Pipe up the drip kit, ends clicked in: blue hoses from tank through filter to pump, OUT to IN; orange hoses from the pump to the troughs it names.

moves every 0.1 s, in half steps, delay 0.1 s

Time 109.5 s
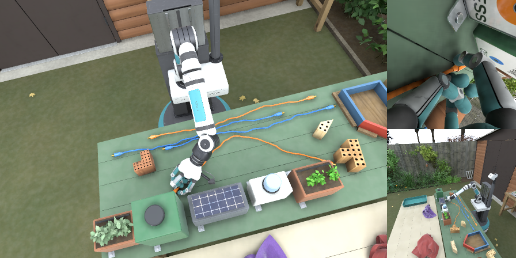C561 R461756319444565448422438507032t500530596i515496647m516522608r492512647l516504613e477669440

Ri488503496r507490496
Ri487503495r508489494
Ri486503494r509488493
Rr509488492
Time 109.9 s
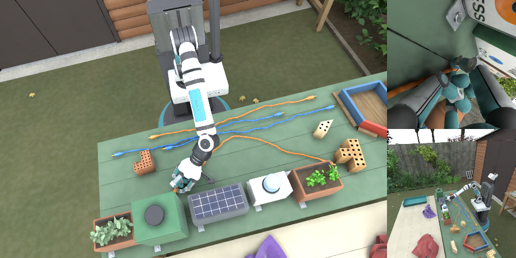C561 R461756319444565448422438507029t500530596i511496648m516522608r494508647l516504613e477669440

Ri487504493
R497502503500500500500
Rr510489491
R499500501
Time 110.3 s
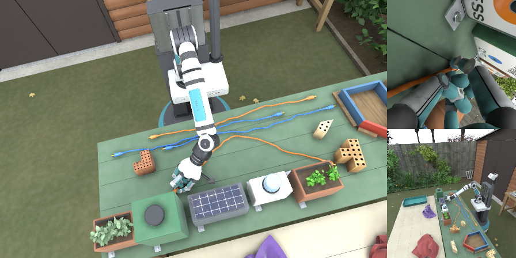C561 R461756319444565448422438507029t500530595i510496648m516522608r493507647l516504613e477669440

R500484503
R504468504500496500500
R505458506500482500500
R504460507501470499500
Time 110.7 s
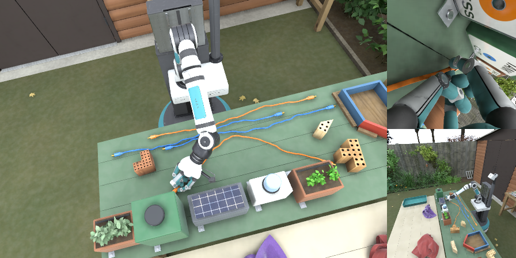C561 R462752319446565447422438505028t500530596i509494648m516522608r492506647l516504613e476668442

R503462509501464499500
R504466507501466499500
R503478506500480500500
R500492503
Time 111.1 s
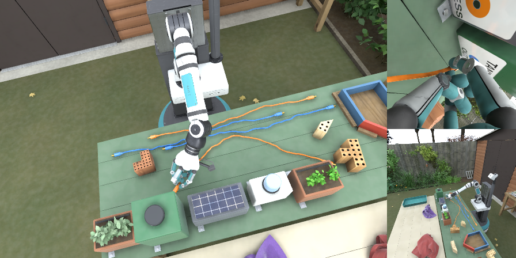C561 R463744320461565435423438485028t500530595i509494648m516522608r492506647l516504613e473663453

hold
hold
R504486507501484499500
R509472513501468499500
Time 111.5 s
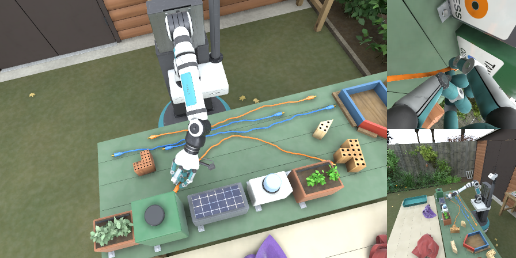C561 R464744320462566435423438483028t500530596i509494648m516522608r492506647l516504613e473663453

R511468520500464497500
R516476523501464499500
R519482523501464499500
R519488523501466499500
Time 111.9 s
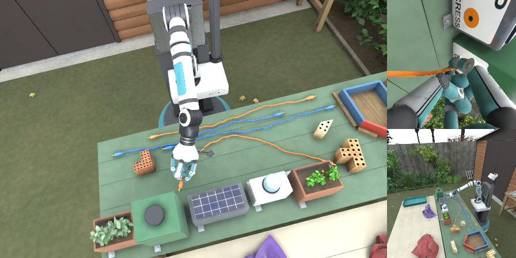C561 R468738324482566428430439462028t500530595i509494648m516522608r492506647l516504613e470661463

R516492523501468499500
R516496520501470499500
R518496513500472500500
R520500503500474500500
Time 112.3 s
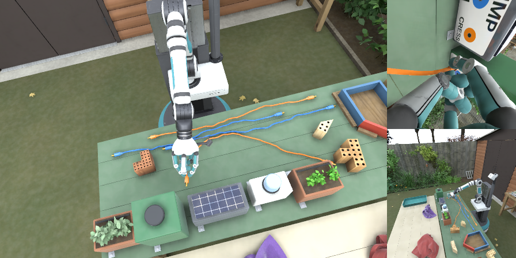C561 R473737328501567426442440445028t500530596i509494648m516522608r492506647l516504613e469659470

R519502496503474500500
R517502484500474500500
R515504469500478500500
R509504472500486500500
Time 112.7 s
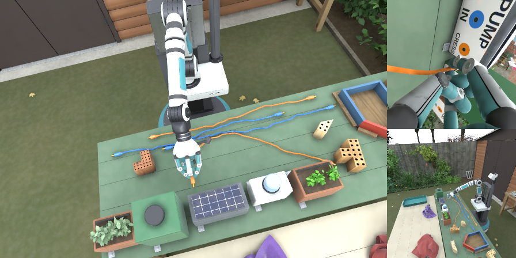C561 R477738325514567428453440435028t500530595i509494648m516522608r492506647l516504613e468660465

hold
R500498500
hold
hold
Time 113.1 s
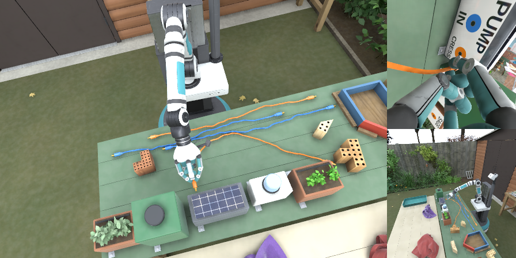C561 R478738323516567428454440434028t500530596i509494648m516522608r492506647l516504613e468660464

R500510497503496500500
R500522494507494502500
R500526492
R500520492
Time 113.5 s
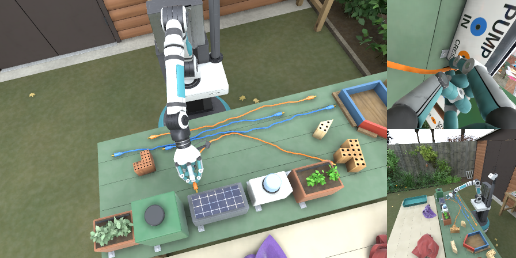C561 R478742322517570430456442431028t500530596i509494648m516522608r492506647l516504613e468661461

R502514493
R502506493
R502502493
R500498492
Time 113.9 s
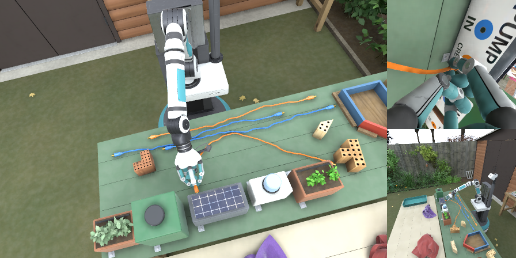C561 R479745319517570430456442431028t500530595i509494648m516522608r492506647l516504613e468662458

R500496492
R502496490
R503494489496498498500
R502494487492500497500
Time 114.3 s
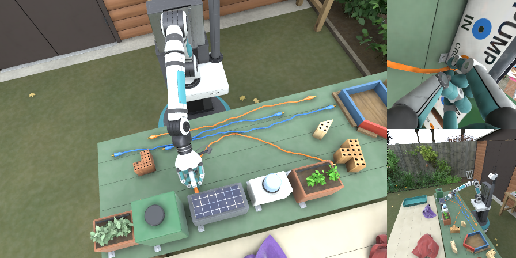C561 R479744317518569430457442431029t500530596i507492647m516522608r490503646l516504613e468662455

hold
hold
hold
R503496486493500498500
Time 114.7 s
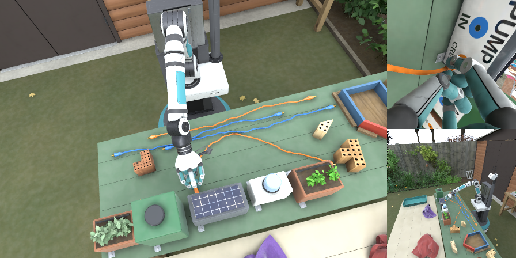C561 R479744317518567428456440433029t500530595i506490647m516522608r489502646l516504613e468662455

R505496479489500497500
R506496478489500497500
R505494479490500498500i494512495
R505494476493500498500i494513496
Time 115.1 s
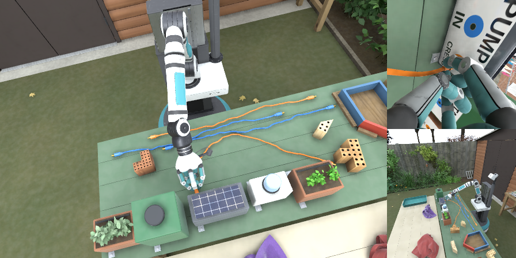C561 R480743314519562424455437437031t500530596i502486645m516522608r486499645l516504613e468663454

R505496476i495514496
R505498479
hold
R505498482
R505496482
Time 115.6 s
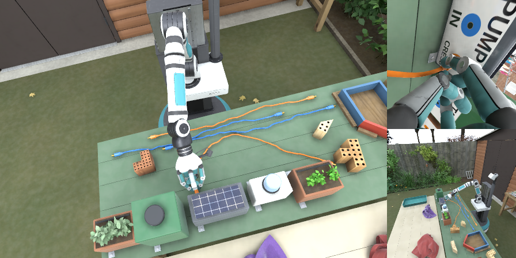C561 R480743313519562424455437437032t500530595i501484644m516522608r485497644l516504613e468663454

hold
R505496482
hold
hold
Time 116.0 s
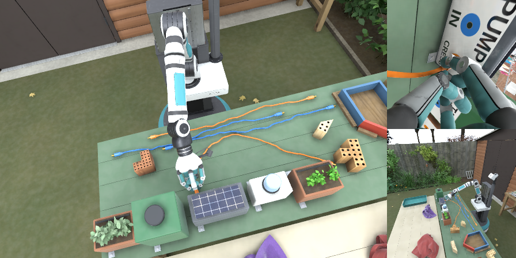C561 R480743313519562424455437437033t500530596i501484644m516522608r484496644l516504613e468663454

R505498479
R506498478
R506500478
R506502478
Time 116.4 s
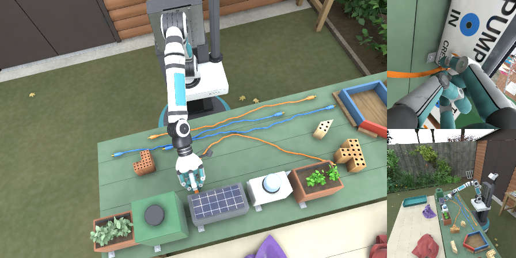C561 R480742313519562424455437437033t500530595i500483644m516522608r484496643l516504613e468663453

hold
R506498483
R505494485
R503492483
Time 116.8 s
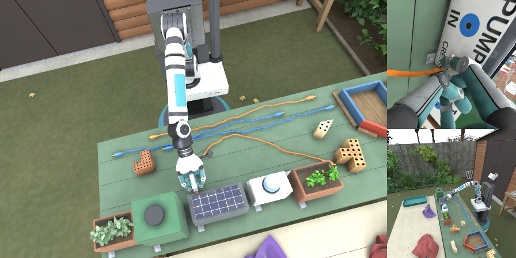C561 R480743312519562424455437437033t500530596i501484644m516522608r484496644l516504613e468663453

R501494483
R501496483
hold
hold
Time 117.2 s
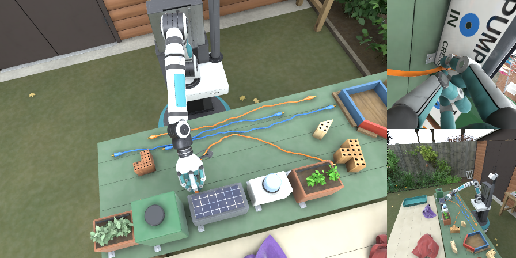C561 R480743312519562424455437437033t500530595i501483644m516522608r484496643l516504613e468663453

R500502494499500501500
R500506506500500500500
R497506511503500500500
R495506515
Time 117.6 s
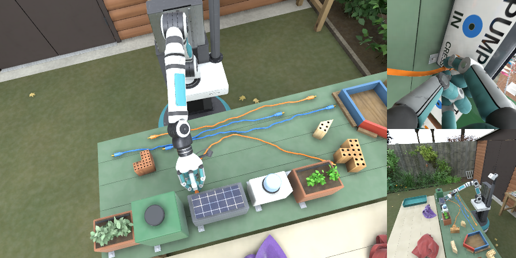C561 R480744314519563425455438436029t500530596i505490647m516522608r489502646l516504613e468663454

R497504514501500501500
R495500513504500502500i489507493r512490491
Ri487505492r511488490
R497498508r510487490
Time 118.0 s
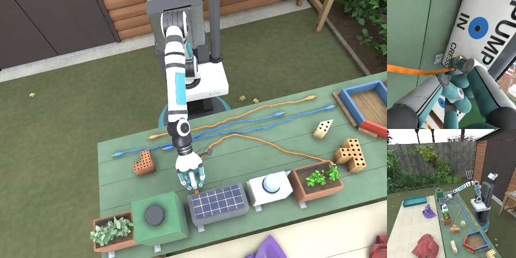C561 R480745316518565426455438435029t500530596i509495648m516522608r493507647l516504613e468662455

Ri485504491
hold
Ri505499500r498504500
Ri509497501r494508501
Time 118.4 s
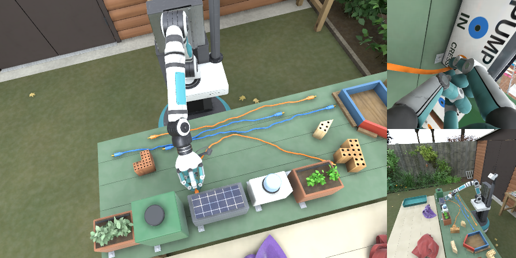C561 R479745316518565426455438435028t500530595i509494648m516522608r493506647l516504613e468662455

Ri509498501
Ri509498500r494508500
Ri510498500r495508500
Ri510499500r496509499
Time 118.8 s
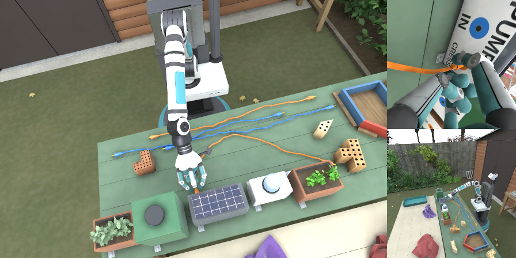C561 R479745317518565426455439435035t500530596i518492648m516522608r487514647l516504613e468662456

Ri508499499r497508500
R499498501
hold
hold
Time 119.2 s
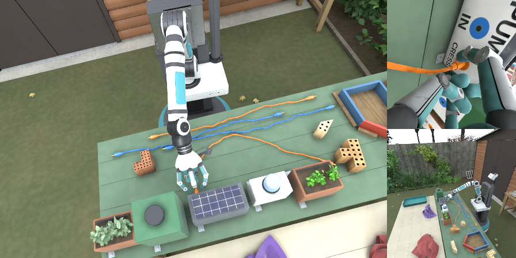C561 R479745316519565426455439435041t500530596i527491647m516522608r483523647l516504613e468662456

hold
hold
R500496503
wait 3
R495472518
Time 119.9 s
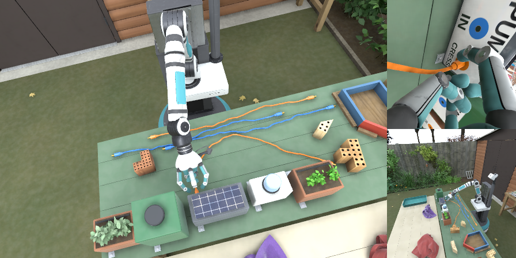C561 R479745316519565426455439435041t500530595i527491647m516522608r483523647l516504613e468662456

R490450534500504500500
R490454534500512500500
R492476524503520500500
R492484521503522500500
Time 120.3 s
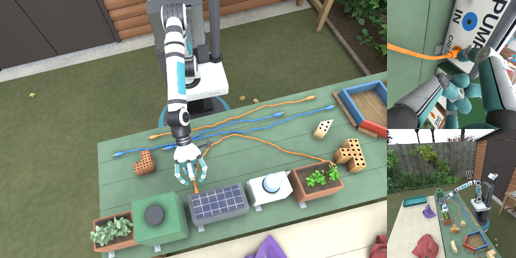C561 R478737323512566426450439438041t500530596i527491647m516522608r483523647l516504613e468660465

R491486522500522500500
R491488525500524500500
R491490525503524500500
R491490528503526500500
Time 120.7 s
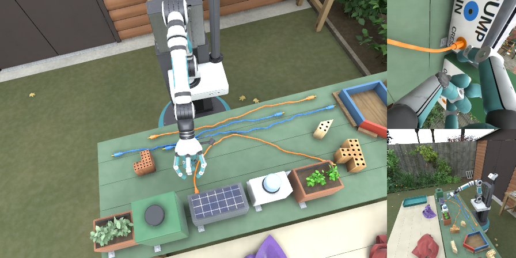C561 R476735327501566425442439446041t500530596i527491647m516522608r483523647l516504613e469660469

R488492531501528499500
R486494535501532499500
R485496536503534500500
R483498538501536501500
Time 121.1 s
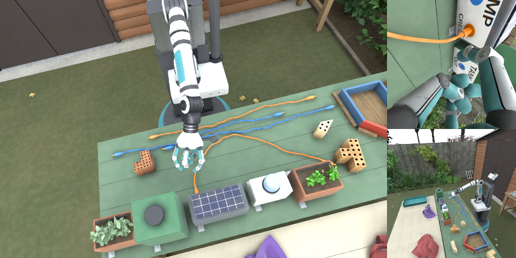C561 R474733334485567428431440459041t500530595i527491647m516522608r483523647l516504613e469659475

R485498539500538500500
R485498539501538499500
R485500539504538499500
R485500539504536499500
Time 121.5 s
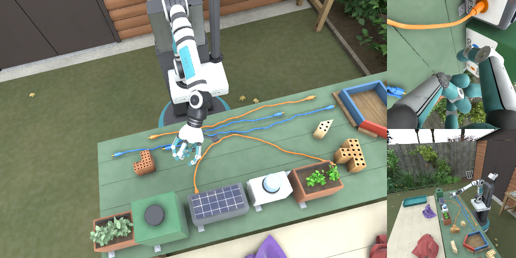C561 R470733343465568435422441479041t500530596i527491647m516522608r483523647l516504613e469659477

R485500539501536499500
R482500539501538499500
R483500538501538499500
R483500538501536499500
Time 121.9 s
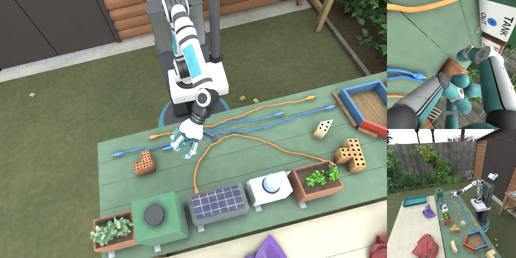C561 R466733353448569450419442504041t500530595i527491647m516522608r483523647l516504613e469659477

R483502538503536497500
R483504538503536497500
R483508538501536499500
R483514535501536499500
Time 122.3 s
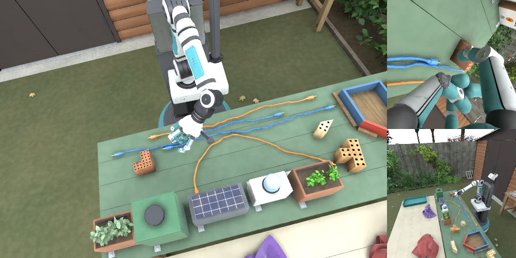C561 R463734361439571465421443523041t500530596i527491647m516522608r483523647l516504613e470659475

R485520531501538499500
R488528525501536499500
R491538517501530499500
R495536510501524499500
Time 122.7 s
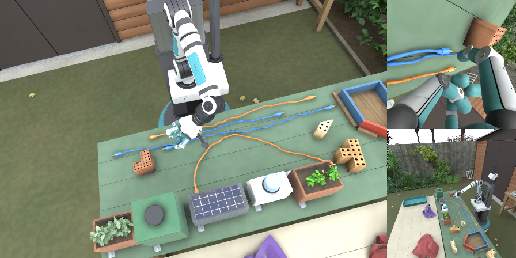C561 R460741368432572484430444544041t500530595i527491647m516522608r483523647l516504613e472660468

R497520503
hold
hold
Ri496502500r502497500
Ri491504500r506492500
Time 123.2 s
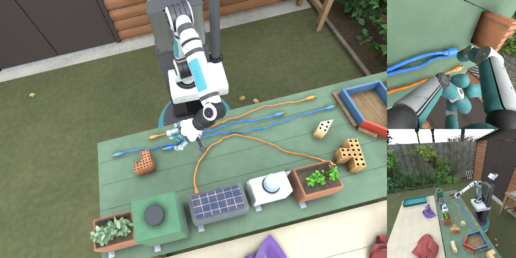C561 R460744368431572488433444548041t500530596i527491647m516522608r483523647l516504613e473660465

hold
hold
hold
hold
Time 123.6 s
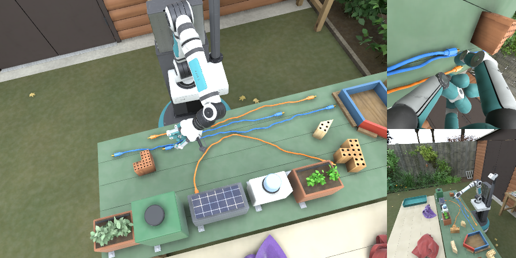C561 R460744368431572488433444548035t500530595i518495647m516522608r489515647l516504613e473660465

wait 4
R497500503
hold
hold
hold
R516516502500496500500
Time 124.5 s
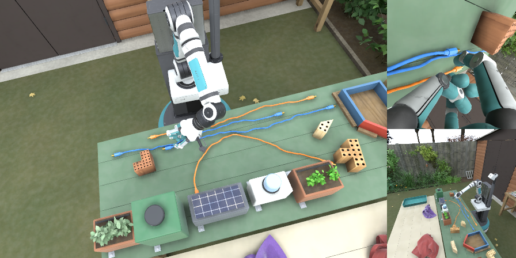C561 R460744368431572488433444548034t500530595i518495647m516522608r489515647l516504613e473660465

R532532502500490497500
R535538505
R529534508500498500500
R518528508
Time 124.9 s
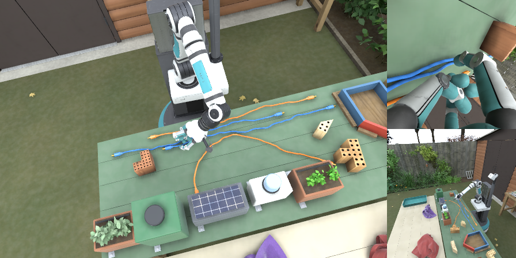C561 R466751368433572485430444545034t500530596i518495647m516522608r489515647l516504613e474661463

R508522503
R499516501
R493510501
R480504499
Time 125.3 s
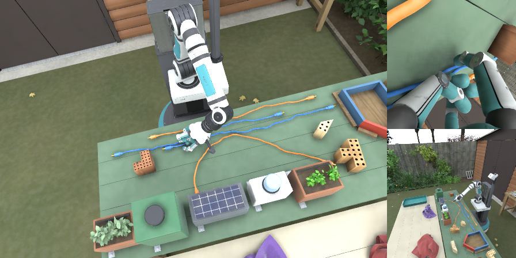C561 R468756369432572486430444544034t500530595i518495647m516522608r489515647l516504613e476661461

R466500499
R458498499
R458498499
R459500497
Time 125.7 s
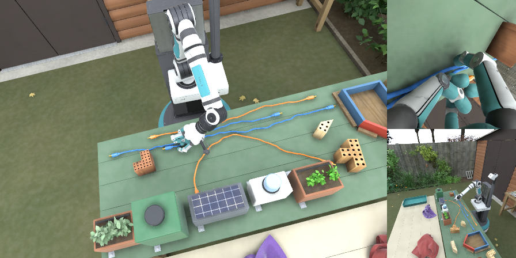C561 R461756368432572486430444544034t500530596i518495647m516522608r489515647l516504613e475661462

R463500496
R473498498
R480498499
hold
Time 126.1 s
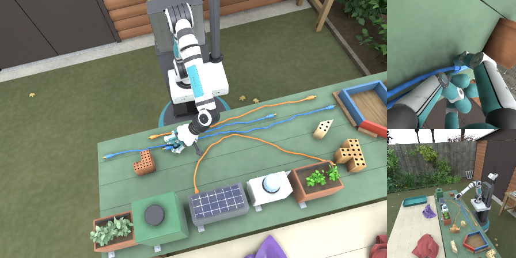C561 R454756368432572486430444544034t500530596i518495647m516522608r490515647l516504613e473661462

hold
hold
R497500500i489503498r507491498
hold
Ri488503497r507490497
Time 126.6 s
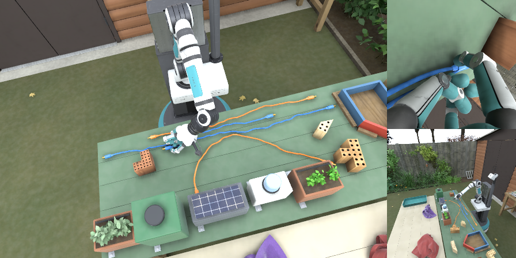C561 R453756367432572485430444544032t500530596i514496647m516522608r492512647l516504613e473661462

Ri487503495r507489495
Ri486503493r508487493
hold
Ri487504493
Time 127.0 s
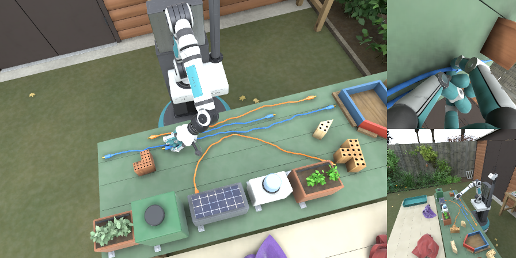C561 R453756367432572485430444545029t500530596i510496647m516522608r494508647l516504613e473661462

Rr508489492
hold
hold
R501484499r509489492
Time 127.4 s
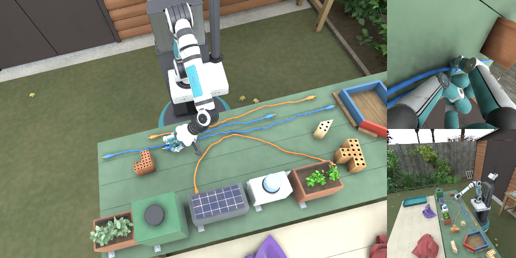C561 R453756367432572485430444545029t500530595i510496648m516522608r494507647l516504613e473661462

R503466497501496499500
R504454496499482499500
R507450496499470499500
R512452492500466500500
